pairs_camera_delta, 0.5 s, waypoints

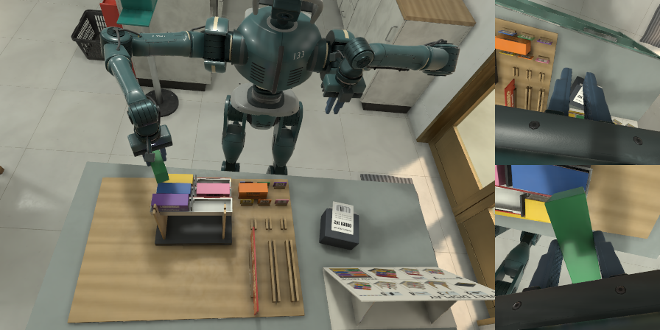R -283 -18 970, -9 54 84, -90 31 -30, 38. L 263 -173 975, -9 53 84, 99 1 11, 16. Base. Camera 1086, 9 -54 -84

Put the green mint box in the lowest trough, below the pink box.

R: position x=+90 y=-5 z=+12 rotation rx=+3.3 ry=-18.0 rz=-28.8 grip=-10 | L: position x=+0 y=+0 z=+0 rotation rx=-0.5 ry=+0.0 rz=-0.1 | base forward=+0 left=+0 turn_left=+0.0
